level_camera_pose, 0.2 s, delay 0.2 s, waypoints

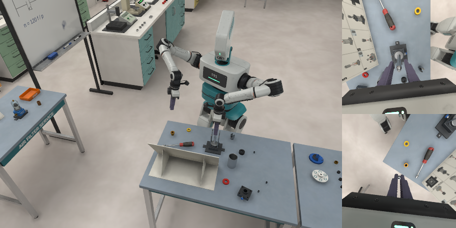R -25 1120 1364, -14 99 -2, 18 0 -98, 9. L 266 1173 1176, 0 100 0, 28 0 96, 37. Base. Camera 1348, -2 65 76, 100 3 0
R494780591486599498518500402009 L567793544500600500528500596037 B500500500

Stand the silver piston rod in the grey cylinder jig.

R494780591486599497518500402000 L567791544500600500528500596037
